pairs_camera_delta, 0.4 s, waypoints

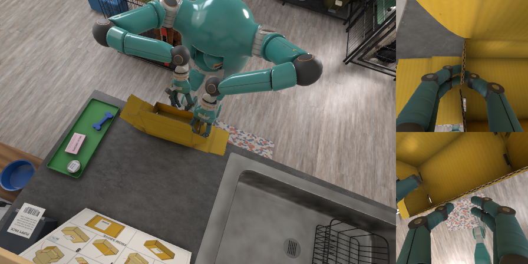R -72 -109 897, -3 73 68, -79 -44 43, 31, tips 0 -24 145, 12 24 147, -12 24 146. L -4 20 867, -28 80 53, -93 -36 4, 0, tips 0 7 144, 12 -6 146, -12 -7 146. Base. Camera 829, 8 -39 -92

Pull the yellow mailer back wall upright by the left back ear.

R: position x=-2 y=+4 z=-2 rotation rx=+0.0 ry=-0.2 rz=-0.5 grip=+2 thumb thumb_x=+0 thumb_y=-2 thumb_z=+1 index index_x=+0 index_y=+0 index_z=+0 middle middle_x=+0 middle_y=+1 middle_z=+0 | L: position x=+0 y=+2 z=+2 rotation rx=+0.3 ry=+0.3 rz=-0.2 thumb thumb_x=+0 thumb_y=-27 thumb_z=-19 index index_x=+0 index_y=+24 index_z=-13 middle middle_x=+0 middle_y=+22 middle_z=-12 | base forward=+0 left=+0 turn_left=+0.0
